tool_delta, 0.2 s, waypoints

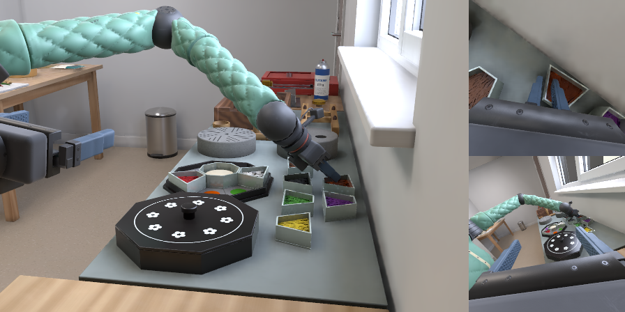R -207 145 560, 31 7 95, 94 12 -31, 110. L 234 399 1104, 68 69 23, 31 0 -95, 18. Camera 437, 0 30 95, 100 0 0

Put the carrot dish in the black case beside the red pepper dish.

R500500500500500500500 L500500500500500500482
